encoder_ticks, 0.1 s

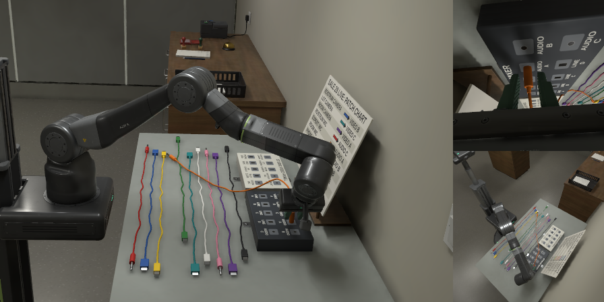R joints 25 68 32 34 96 -116, 691 -216 934, 0 61 -79, -100 0 0, 25. Torso joints 475. Base. Camera 369 -1478 1664, 9 91 -39, 100 -8 6
2330,2822,2416,2433,3144,727,25,475,0,0,2048

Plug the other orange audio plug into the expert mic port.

2324,2783,2406,2370,3153,751,25,475,0,0,2048
